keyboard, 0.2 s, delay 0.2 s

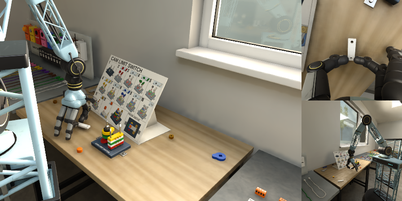R -309 617 1031, 0 100 0, -41 -1 -91, 13, tips 0 -20 158, 30 105 171, 0 15 160, -30 105 171. Camera 636, 1 43 90, 100 -3 0

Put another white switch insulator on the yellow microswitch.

> d22 r34 s23 q9 x13 index 0 -1 0 ring 0 -2 1
